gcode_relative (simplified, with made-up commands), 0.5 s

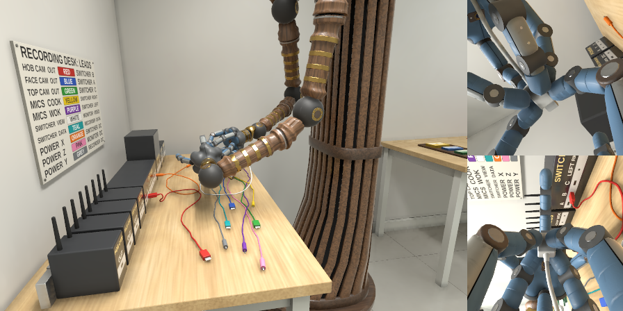R 488 13 170, 86 49 -16, -45 56 -70, 19, tips 0 -18 179, 16 -2 178, 0 20 179, -19 1 179. L 510 16 166, 1 -100 7, -14 -7 -99, 18, tips 0 19 162, 116 0 177, 0 -19 162, -115 0 177. Base. Camera 556 1164 436, -14 -96 -25, -99 15 -3

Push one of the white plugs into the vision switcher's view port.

T1 G91 G1 X0.2 Y0.1 Z0.4 A0.0 B0.0 C0.0 S4.4
T1 M100 (thumb) 0.0 -1.1 0.5
T1 M100 (index) 1.9 0.0 1.0
T1 M100 (middle) 0.0 2.3 1.7
T1 M100 (ring) -2.1 -0.3 1.0
T2 G91 G1 X0.0 Y0.0 Z0.0 A0.0 B0.0 C0.0 S32.4
T2 M100 (thumb) 0.0 7.8 0.9
T2 M100 (index) 17.7 0.0 -10.2
T2 M100 (middle) 0.3 -7.7 0.4
T2 M100 (ring) -20.7 0.0 -11.7
